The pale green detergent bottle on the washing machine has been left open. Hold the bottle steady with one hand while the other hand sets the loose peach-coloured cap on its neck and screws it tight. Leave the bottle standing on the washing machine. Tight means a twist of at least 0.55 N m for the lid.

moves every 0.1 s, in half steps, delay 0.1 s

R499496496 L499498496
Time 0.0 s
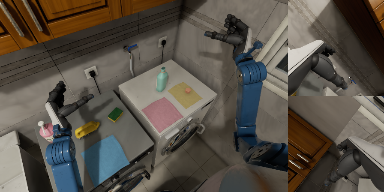C552 R590590425435491576576486563137t521485675i530648677m506649678r482650673l460647646e639703329 L419637364539501592592506461136t521515675i530352677m506351678r482350673l460353646e444718219

hold
Ri501500500m501500500r500485502l500497502
R500498496i503500500m502500500r501441491l502469509
Rm503500500r502416458l509424494
Ri503501500r503429424l511413455
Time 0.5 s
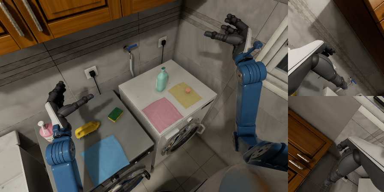C552 R590590425435491576576486563137t521485675i532648677m507649678r483609671l461627653e639703329 L419637364539502592592506461136t521515675i530352677m506351678r482350673l460353646e443718219

Rr501467433l506445432
Rr501494464l502484451
Rl501501481
Ri500499500r501500498l501501494
R499506503500496494500t500504501i500496501m500496500r501500499l501501495 L510504503t500497501i500503501m500504500r500504500l500503501
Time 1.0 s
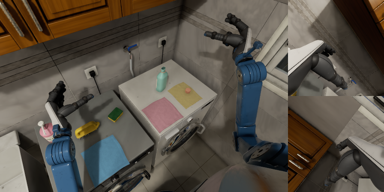C552 R590590425435491576576486563137t521484675i534648677m509649678r485557595l470554590e638703329 L419637364539502592592506461136t521515675i530352677m506351678r482350673l460353646e444718219

R500522511501488485500t500507502i500494501m500493500l500501496 L525512514498502501500t500493501i500507501m500507500r500507500l500505503
R500542522500480477500t500510501i500494499m500490500 L545520528496504501500t500490501i500510501m500510500r500510500l500507504e502498512
R499556530497476471500t500510500i500496498m500489500 L557526536494504502500t500489500i500510500m500511500r500511500e491494510
R497562531499472468500t500511500m500489500 L560532539493504503500t500490500i500510500m500511500r500511500l501506503e500496517
R494562530500472466500t500510500i500496499m500489500 L561532541493506503500t500495501i500502500m500501500r500506500l501505502e494494517
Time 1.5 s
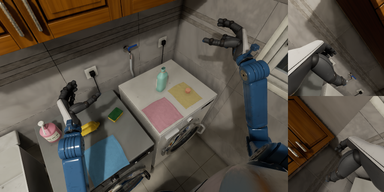C552 R588601431424506565561473574118t522497677i533635678m509637678r486557594l470555585e652701321 L430643371541505591591506458118t522503677i530364678m506363678r482363673l460360650e445718221

R492564531500472466500t500510500i500493500m500489500 L561530541493506503500t500481501i500509501m500505500r500505500l500506503e488490520
R490564530500472466500t500511500i500490500m500489500 L558532540493504505500t500497500i500501500m500502500r500502500l499500500e481486518
R489564528500472466500t500511500i500489500m500489500 L560532539493504505500t500497500i500502500m500502500l500501501e484488521
R489564528502474465500t500511500i500489500m500490500 L561532541493506503500t501485499i500510500m500507500l500501501e480484527
R488564526504474464500t500503500i500490500m500495500 L561530541493506503500t500504499i500500499m500501500e484484530
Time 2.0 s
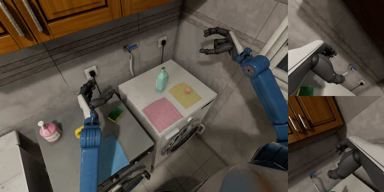C552 R585620439416533543528458587087t522513677i533623678m509619678r486557594l470555585e678681312 L447653383545513588589506454103t521493677i530370679m506368678r482369673l460365652e443716225

R488566524504472466500t500502500i500495500m500496500 L559532542493506503500e481480533
R486566520504472466500t500499500i501500500m500499500 L561532541493506503500e486480535
R486566518504472466500t500510499i500497500m500495499r500500498l501500498 L560532539493504503500i500498500m500499500e483478539
R487566516506472466500t499500500i500498500m500499500r499500500l501500500 L560530539493504503500e490480540
R487570511506472466500t500501500i500499500m500499500 L558530540493506503500e508488544
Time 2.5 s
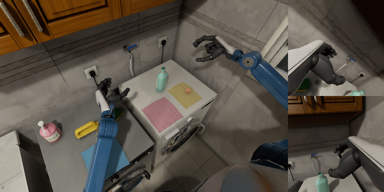C552 R581641445422558522489452587073t522520676i534615678m509613677r486557593l470555584e692655317 L464663395548519585586505450106t521497676i530370678m506370678r482369673l460367653e439711234

R488570509507472467500i500499500m500502500r500500501l500500501 L561532541491506504500e524492546
R491570505507472467500i500499500 L561532541491504505500e530494546
R494568500507472467500i500499500 L561530541493504505500e535494547
R495570498507470467500 L561530541493506503500e535494547
R499570498507470467500 L559530542493506503500e535492547
